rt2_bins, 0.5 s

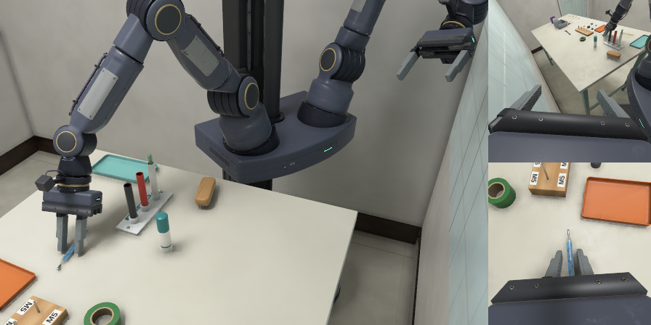R 187 -702 16, 35 -34 -87, -71 -71 0, 28. L 425 72 298, 17 -84 -51, -96 -1 -30, 110. Camera 933 -759 659, -69 47 -56, 56 83 -1

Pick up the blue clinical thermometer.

0 128 128 128 128 128 128 235 128 128 128 128 128 128 0
